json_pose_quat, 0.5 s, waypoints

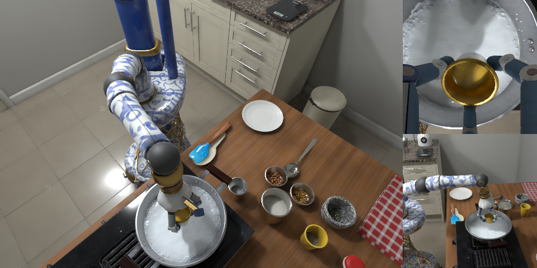R 680 249 237, 21 8 -98, 34 -94 0, 48, tips 0 -31 146, 28 17 146, -28 16 146. Camera 902 328 965, -58 -3 -82, -2 100 -2
{"arm": {"position": [0.680, 0.249, 0.237], "rotation": [0.021, -0.979, -0.171, -0.109], "gripper": 0.048, "thumb": [0.000, -0.031, 0.146], "index": [0.028, 0.017, 0.146], "middle": [-0.028, 0.016, 0.146]}}

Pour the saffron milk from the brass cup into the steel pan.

{"arm": {"position": [0.696, 0.242, 0.233], "rotation": [-0.044, -0.942, -0.177, -0.282], "gripper": 0.033, "thumb": [0.000, -0.017, 0.141], "index": [0.012, 0.007, 0.139], "middle": [-0.011, 0.006, 0.139]}}
